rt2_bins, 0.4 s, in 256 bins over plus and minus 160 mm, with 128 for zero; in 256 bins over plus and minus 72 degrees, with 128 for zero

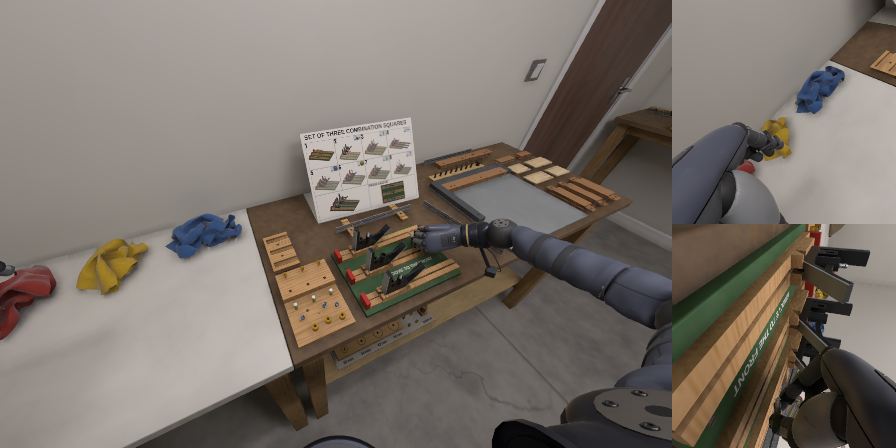R 573 -379 32, 81 15 -57, -17 99 2, 0, tips 15 39 124, 16 55 126, 6 44 67, -10 40 60, -21 39 54. L 371 371 306, 0 0 -100, -100 0 0, 96, tips 15 12 123, 21 -106 124, 4 -106 125, -13 -107 122, -28 -104 102. Base. Camera 131 -20 570, 72 -18 -68, -24 -97 0

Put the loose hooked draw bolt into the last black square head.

0 128 128 135 128 127 129 255 128 128 128 128 127 128 128 128 127 128 129 126 128 129 127 128 128 128 128 128 128 0 128 128 128 128 128 128 128 128 128 128 128 128 128 128 128 128 128 128
